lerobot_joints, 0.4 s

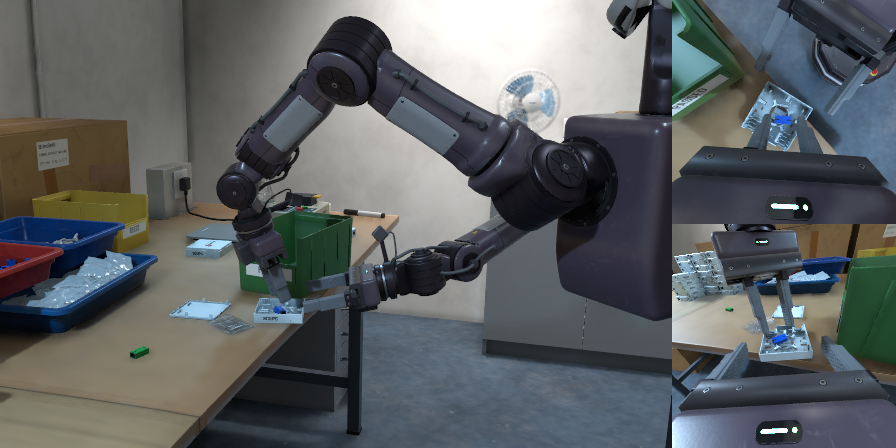R joints 77 -12 -114 76 14 -30 -92, 464 366 38, 49 85 -22, 87 -50 0, 106. L joints -34 134 1 88 -36 53 -148, 484 422 49, -3 -33 -94, -100 6 1, 36. Torso joints 527. Camera -578 909 428, 85 -48 -21, -49 -87 1
{"right_j1.pos": 77.0, "right_j2.pos": -11.6, "right_j3.pos": -114.0, "right_j4.pos": 76.4, "right_j5.pos": 13.8, "right_j6.pos": -29.8, "right_j7.pos": -91.8, "right_grip.pos": 96, "left_j1.pos": -34.2, "left_j2.pos": 133.8, "left_j3.pos": 1.1, "left_j4.pos": 88.4, "left_j5.pos": -36.3, "left_j6.pos": 53.2, "left_j7.pos": -147.9, "left_grip.pos": 33, "t1.pos": 526.9}

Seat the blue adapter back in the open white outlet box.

{"right_j1.pos": 76.6, "right_j2.pos": -12.2, "right_j3.pos": -114.3, "right_j4.pos": 75.1, "right_j5.pos": 13.9, "right_j6.pos": -29.3, "right_j7.pos": -91.8, "right_grip.pos": 96, "left_j1.pos": -34.7, "left_j2.pos": 133.6, "left_j3.pos": 1.5, "left_j4.pos": 88.5, "left_j5.pos": -36.0, "left_j6.pos": 52.7, "left_j7.pos": -147.5, "left_grip.pos": 33, "t1.pos": 526.8}
